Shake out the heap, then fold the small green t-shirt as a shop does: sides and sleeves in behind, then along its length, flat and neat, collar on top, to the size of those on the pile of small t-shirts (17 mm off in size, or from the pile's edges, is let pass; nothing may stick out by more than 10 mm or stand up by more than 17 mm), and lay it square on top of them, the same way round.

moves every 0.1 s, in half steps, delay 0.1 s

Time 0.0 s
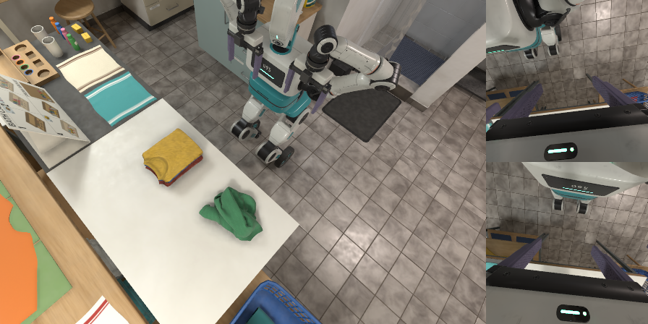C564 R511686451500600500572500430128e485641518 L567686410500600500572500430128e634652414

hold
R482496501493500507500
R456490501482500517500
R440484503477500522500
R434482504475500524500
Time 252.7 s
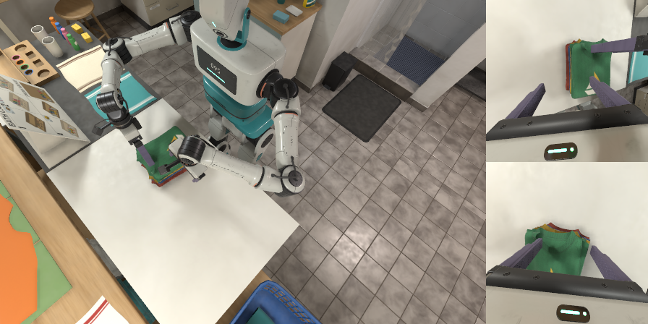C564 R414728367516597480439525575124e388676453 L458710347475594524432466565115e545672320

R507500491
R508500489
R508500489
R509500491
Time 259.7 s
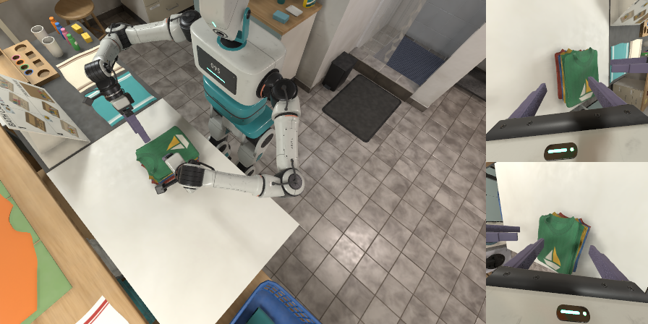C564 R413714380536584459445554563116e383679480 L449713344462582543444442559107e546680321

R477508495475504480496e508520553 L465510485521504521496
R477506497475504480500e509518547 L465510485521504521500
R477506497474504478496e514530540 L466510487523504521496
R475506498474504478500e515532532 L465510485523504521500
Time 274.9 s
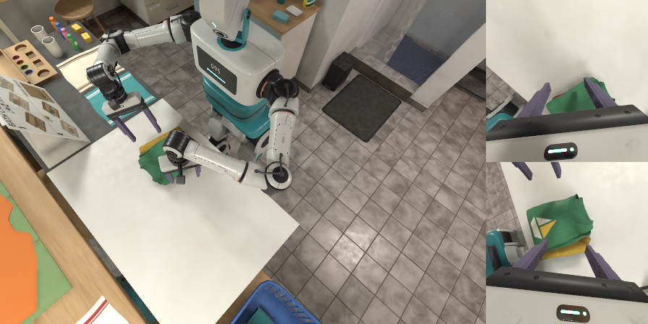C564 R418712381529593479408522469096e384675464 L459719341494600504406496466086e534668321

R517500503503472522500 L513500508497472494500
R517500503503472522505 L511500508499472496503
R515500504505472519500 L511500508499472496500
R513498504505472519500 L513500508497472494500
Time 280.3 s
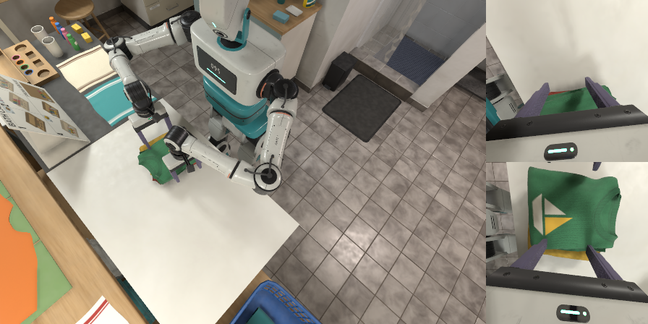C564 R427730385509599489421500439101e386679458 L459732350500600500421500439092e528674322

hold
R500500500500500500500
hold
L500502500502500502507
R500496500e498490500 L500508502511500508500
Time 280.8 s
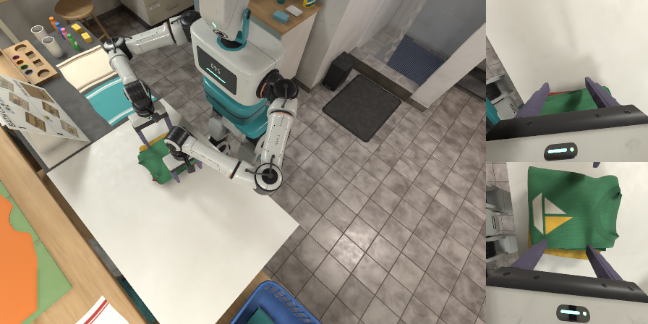C564 R427730386509599489420501439101e386679458 L459732350500600500421500439092e529674322

R500490500 L502514502521498517515
R500488500 L502516502526496522500
R500488500 L502516502528496522510
R500488500 L502514502528496522500
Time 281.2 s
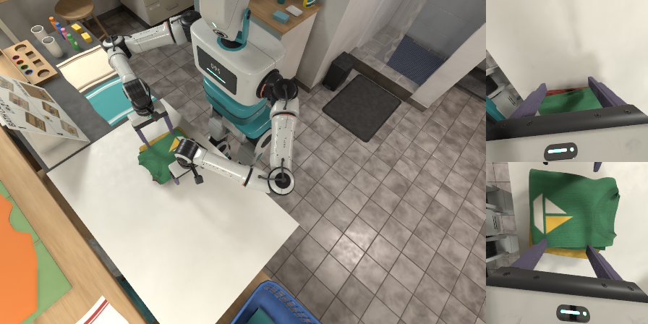C564 R427728386509599489420501439101e386677458 L460735350487598516422500437114e539678321

R500488500 L502514502526496522508
R500486500 L502514502526498522500
R500486500 L500512502525498520500
R497478496500500498500 L495512505516498512500
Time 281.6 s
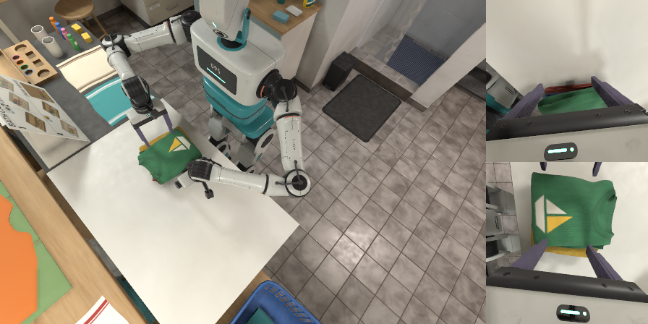C564 R426725386509599489420500439101e386675458 L460738351471589534424500435122e553683322

R495470491499500496500 L489514510
R493466491497502494500 L486514512
R495468493 L488514512e490502500
R495480495500500498500 L488508514e488498498
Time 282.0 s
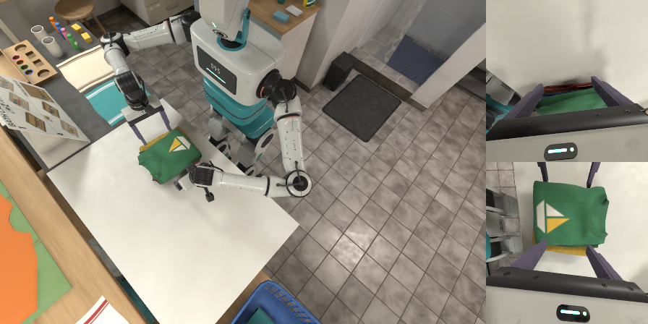C564 R425718384512599488420502440101e385673457 L458741353468587538424500435122e555686323

L486500514
R500500500 L489492508
L496484503
L500482500
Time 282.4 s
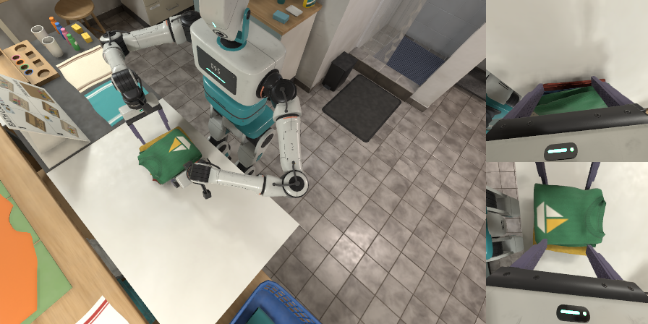C564 R425717384512599488420503440101e385672457 L456740355468587538424500435122e552685323

L500482500
L500482500
L500484502500502500500
L500490502
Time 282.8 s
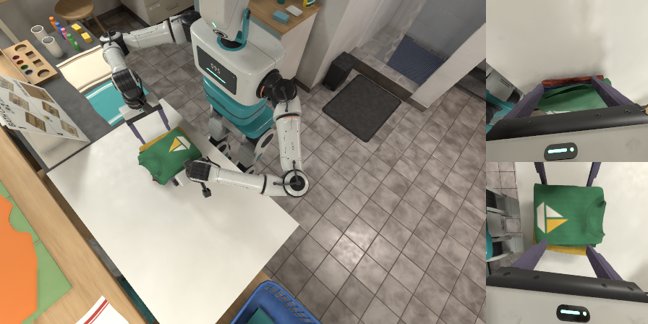C564 R425717384512599488420503440101e385672457 L456736355468587538424500435122e552684322

hold
hold
hold
L498500502
L494498503500502500500
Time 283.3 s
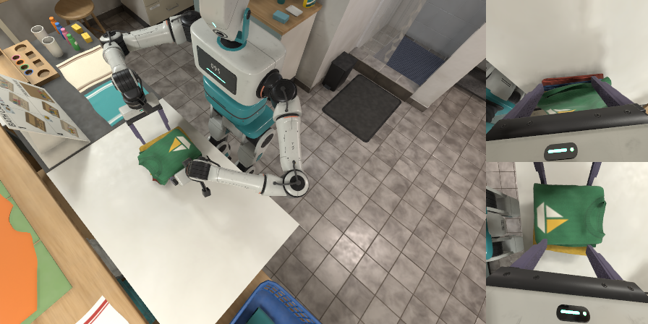C564 R425717384512599488420503440101e385672457 L456735355468587538424500435122e552683322

L495496505
L495496505500502500500
L495496505
L495496505500502500500
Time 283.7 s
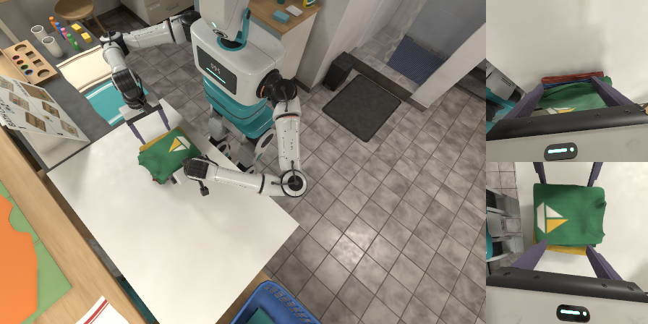C564 R425717384512599488420503440101e385672457 L454734356469587539423500437122e550683322

L495496505500504500500
L495496505
hold
L498498500
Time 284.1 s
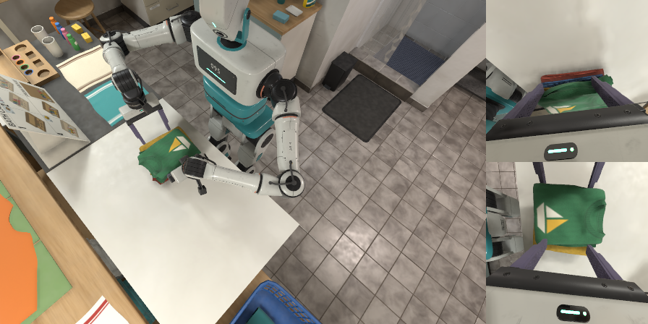C564 R425717384512599488420503440101e385672457 L453734357469587539422500438122e548683322

hold
hold
R508512487498496500500
R518524473498492500500
R521530468500488502500
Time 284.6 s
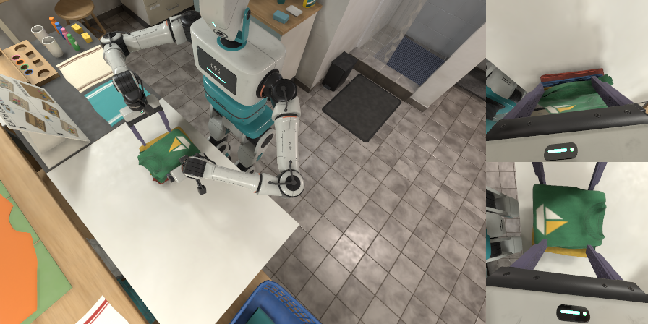C564 R426719382512598488422502438101e386672456 L453733357469587539422500438122e548683322

R518528471498490502500
R511524482498494500500
R503522495
R500520500
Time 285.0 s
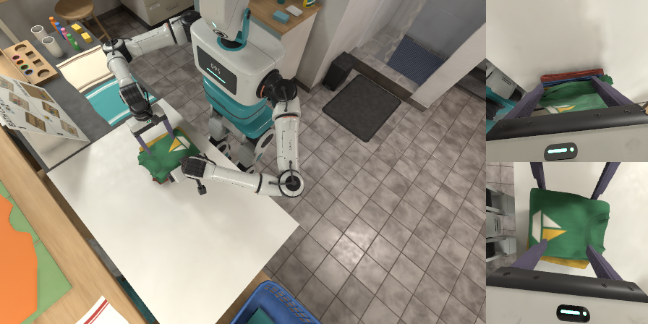C564 R430724377512599488426501433101e388675450 L453733357469587539422500438122e548683322

R500520500
R500520500
R500518502
R498510502 L500500500495500497500
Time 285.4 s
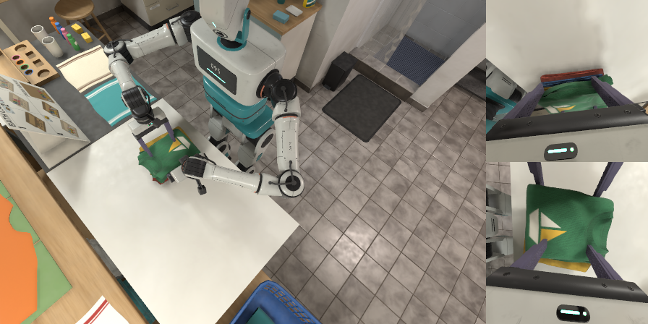C564 R430729377512599488426501433101e388677451 L453734357469587539422500438122e548683322

R496504503500502500500 L500500500489500492500
R495502505 L500500502486500490500
R495500505500502500500 L498498502486502490500
R497500505500502500500 L500498500486502490500
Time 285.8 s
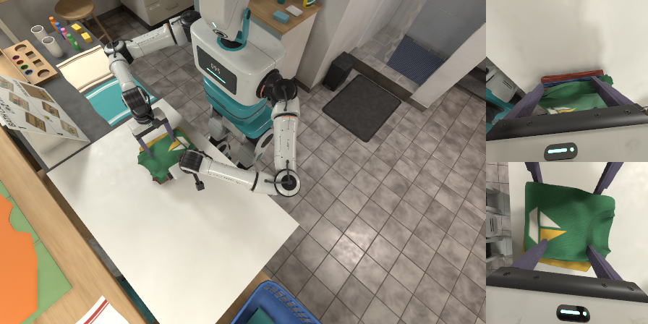C564 R429730378512598488425501434101e388678452 L453734357474591532422500438122e545682322

R497500505 L498498500486500490500
R495500505500502500500 L498498500486500488500
R495500505 L500498500486500488500
R495502505502502500500 L500498500488500490500
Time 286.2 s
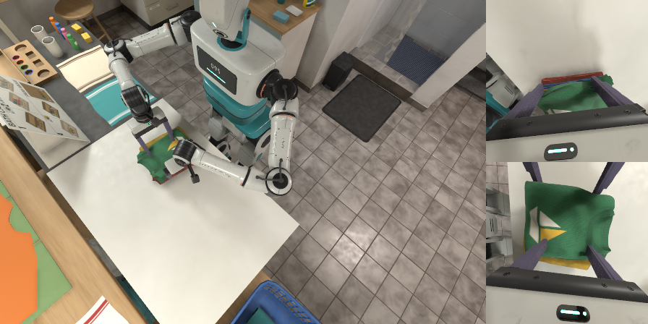C564 R428730379512598487424501435101e388678453 L453733357482596523421500439122e537679321

R497500505502502500500 L500498500488500490500
R497500505500502500500 L500498500486500490500
R495500505500502500500 L498498500487502492500
L500498500493502495500
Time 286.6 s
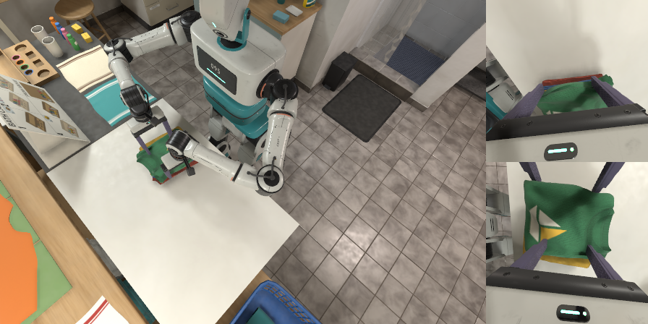C564 R427730380512599488423501436101e387678454 L453733357490599513421500439122e530676322

hold
hold
L498500502500500500500
hold
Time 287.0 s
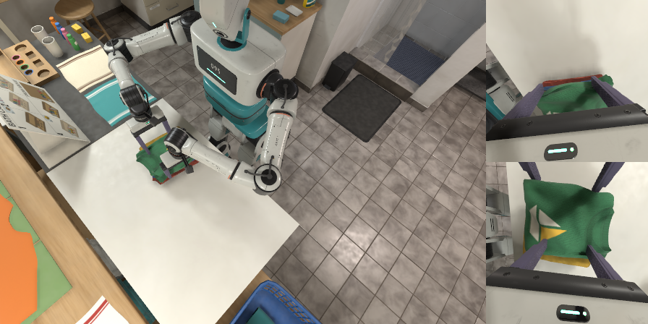C564 R427730380512599488423502436101e387678455 L453732357491599511421500439122e528675322

L500502500
R500498500
R500488502
R498478502
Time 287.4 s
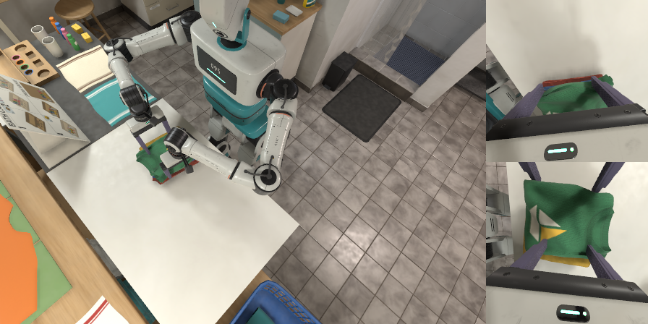C564 R427729380512599488423502436101e387678455 L453733357491599511421500439122e528676322

R498474502
R498474500500502500492
R496480501501514496495
R494488503503526493490
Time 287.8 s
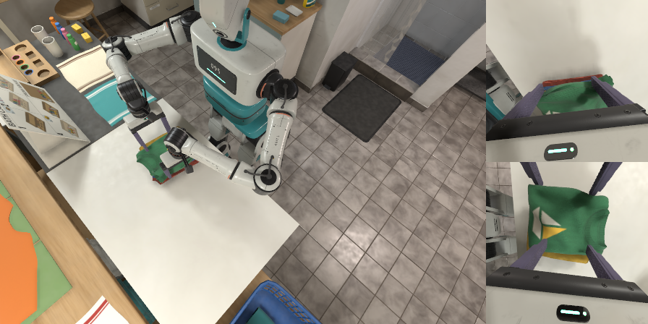C564 R426724380512598488422502438101e387675454 L453733357491599511421500439122e528676322

R492492503503532493500
R492494503503532495485
R492494503503532495500
R492492503503532493495
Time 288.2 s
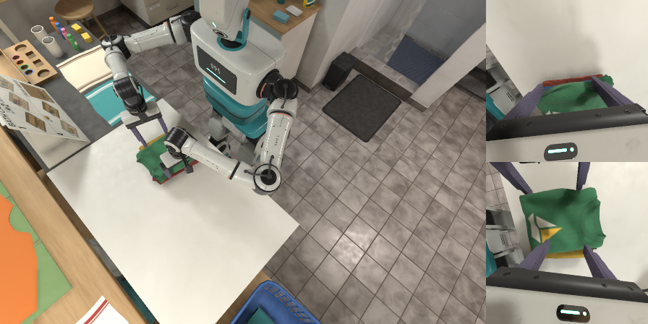C564 R425722381514598487409507458086e386675456 L453733357491599511421500439122e528676322

R492492503503532493500
R494492503503532493495
R494492501503532493500
R492492501503532493495
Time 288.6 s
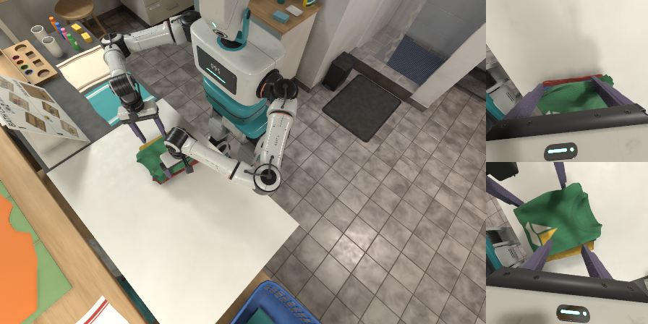C564 R423720382515598486402513482076e385675458 L453733357491599511421500439122e528676322

R492492503503532495500
R494492503503532495495
R496496501503532493500
R496500499503532493495
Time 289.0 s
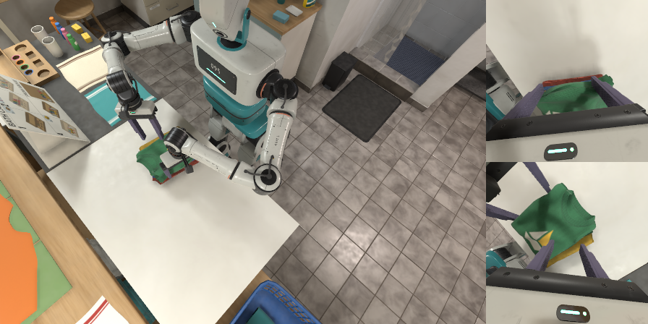C564 R422718382516597484402517507066e385674460 L453733357491599511421500439122e528676322

R496504499505532493500
R496504499505532493496
R498502498503532493500
R497502496503534493495
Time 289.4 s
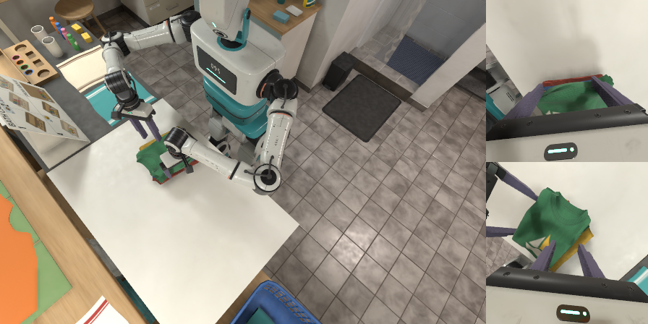C564 R421719382517597483408522532057e385675460 L453733357491599511421500439122e528676322

R498502498505534493500
R496502499505532495495
R496502499503532495500
R496504499503532493496
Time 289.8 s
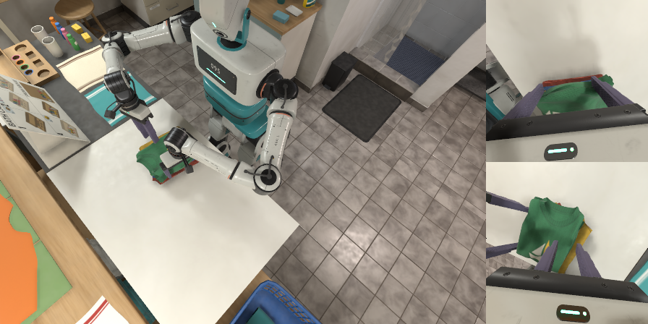C564 R420719381517597482420524555047e385675461 L453733357491599511421500439122e528676322

R496502499503532493500
R497502496503530495500
R500502498504518497500
R500500500502506498500
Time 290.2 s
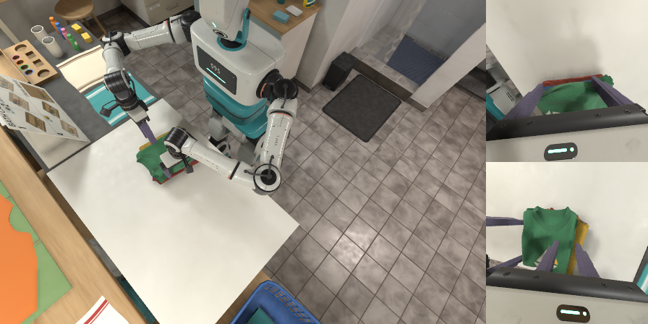C564 R420720381517597481436526572043e384676462 L453733357491599511421500439122e528676322

hold
hold
R513512508
R525524518500502500500
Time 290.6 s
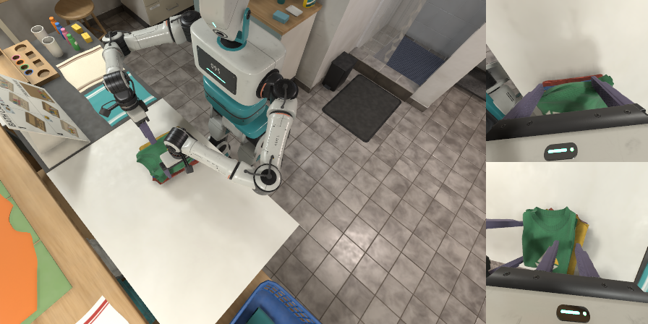C564 R420720381517597481437526573043e384676462 L453733357491599511421500439122e528676322

R530528522
R528528522500502500500
R516522512
R505516503
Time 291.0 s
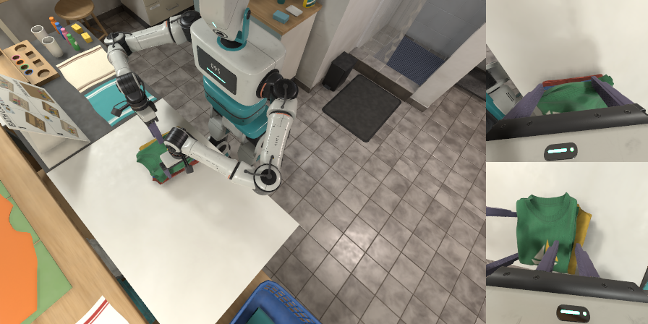C564 R426726385517597480438526574043e384679465 L453733357491599511421500439122e528676322

R500512500
R500512500
R500514500
R500514500500500500497
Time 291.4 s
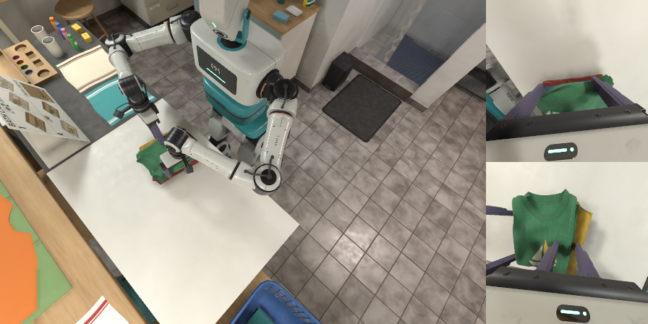C564 R426729385517597480438526574043e385681465 L453733357491599511421500439122e528676322

R502508500
R502502498
R502500498500500500495
R502500498500500500494
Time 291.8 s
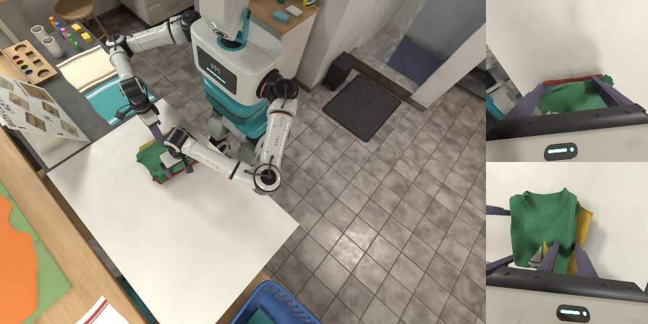C564 R426731385517597480438526574037e385682465 L453733357491599511421500439122e528676322

R502500498
R502502498500500500495
R502502498
R504500497500500500497
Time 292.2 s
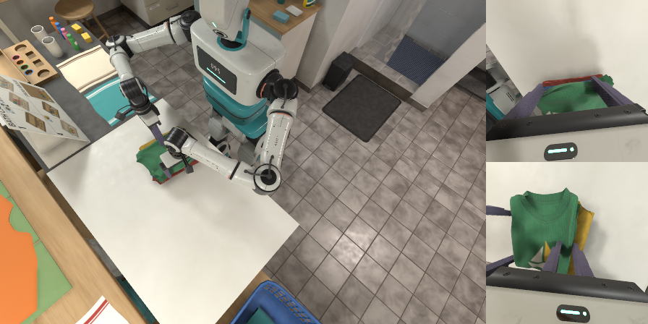C564 R427731385517597480438526574029e385682465 L453733357491599511421500439122e528676322

R504500497
R502500498500500500497
R502502498
R502502498500500500497
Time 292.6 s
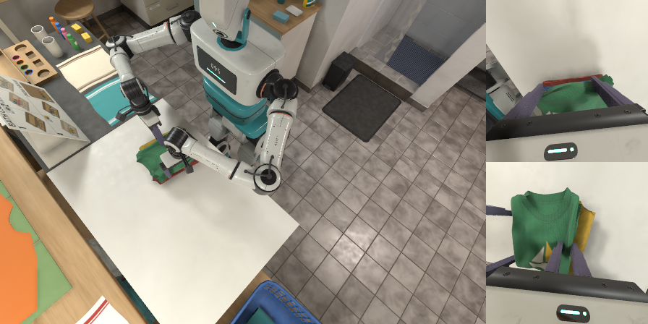C564 R427731384517597480438526574023e385682464 L453733357491599511421500439122e528676322

R502502498
R502500498
hold
hold
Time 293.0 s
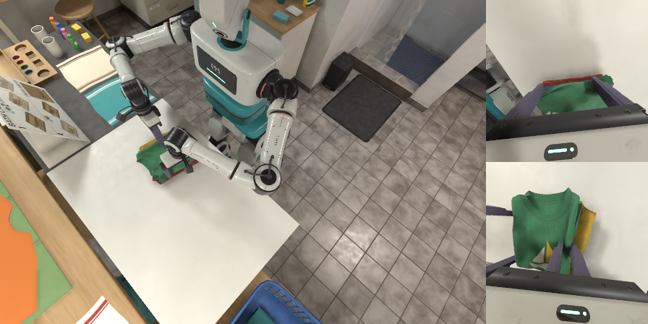C564 R428731384517597480438526574020e385682464 L453733357491599511421500439122e528676322

R500502498
R500502498500500500503
R500502500500500500497
R502500498
R503500495500500500490
R503500495
R504502497500500500497
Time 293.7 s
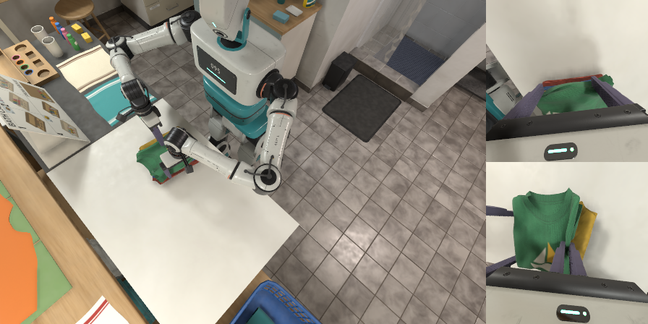C564 R428731383517597480438526574011e385682463 L453733357491599511421500439122e528676322

R504502497
hold
R502502498
R502500498500500500497
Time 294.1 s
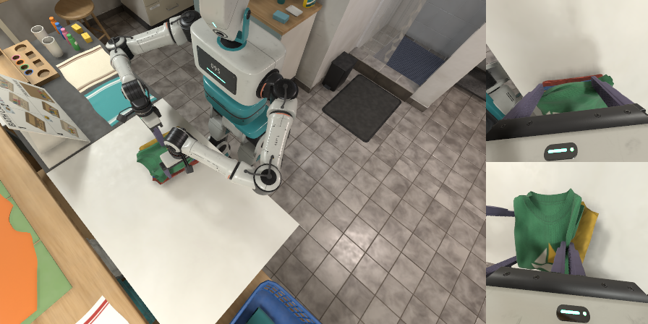C564 R428731383517597480438526574008e386682462 L453733357491599511421500439122e528676322

hold
R502502500
hold
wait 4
R500498500
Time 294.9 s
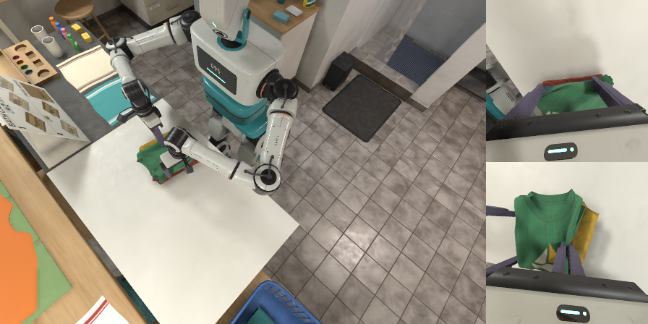C564 R429731383516597480438526574007e386682462 L453733357491599511421500439122e528676322

R500494500
R500494500
R498494500
R497496505
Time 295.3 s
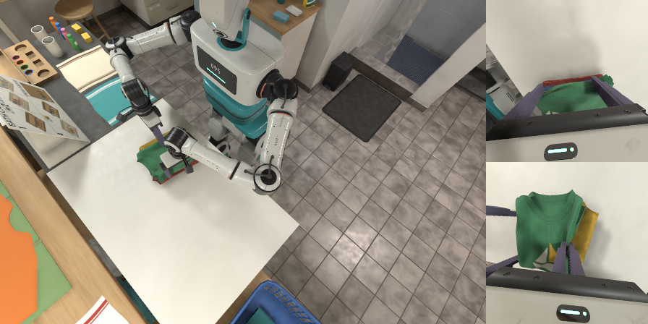C564 R429730383517597481438526574007e386681462 L453733357491599511421500439122e528676322

R497498509
R498500510
R496500511
R496500511
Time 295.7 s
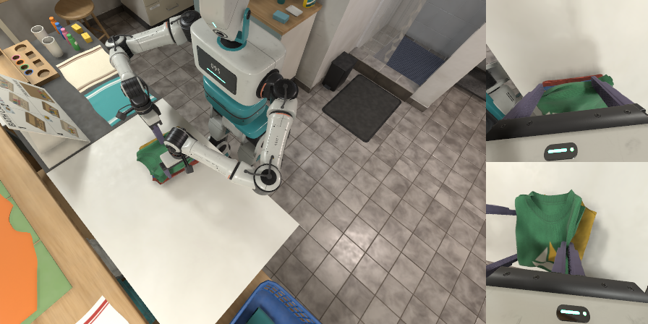C564 R428729384517597480438526574007e385681463 L453733357491599511421500439122e528676322

R496500511
R498500510
R498500510
hold
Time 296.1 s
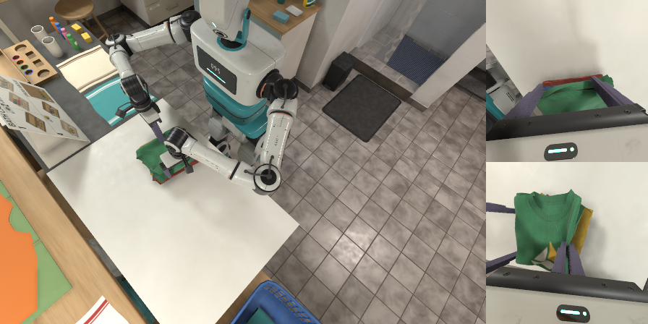C564 R427729387517597480438526574007e385681466 L453733357491599511421500439122e528676322

R498500502
hold
hold
R499500504500502500500
R497500507500506500500
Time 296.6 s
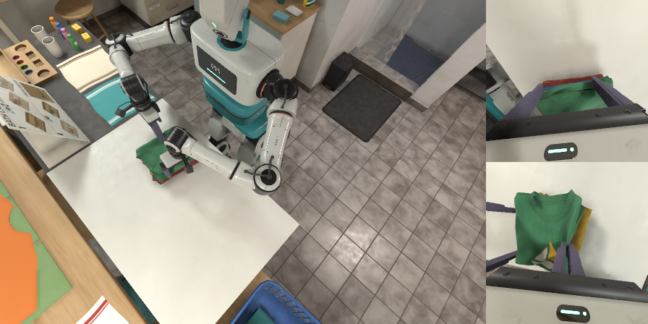C564 R427729387517597480438526574007e384681467 L453733357491599511421500439122e528676322

R495500509500506500500
R495500509500506500500
R495500509500506500500
R495500509500506500500
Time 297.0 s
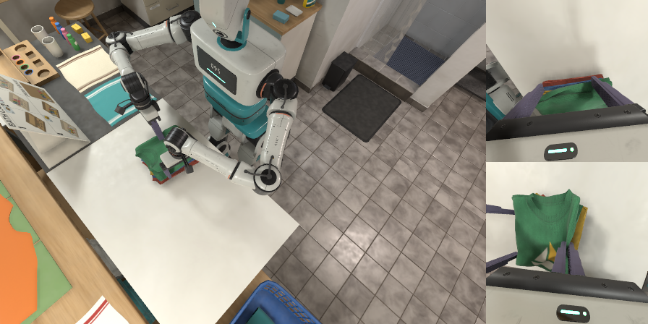C564 R426729389516597479442526577007e384681469 L453733357491599511421500439122e528676322

R495500507500506500500
R495500507
R497500505500502500500
hold
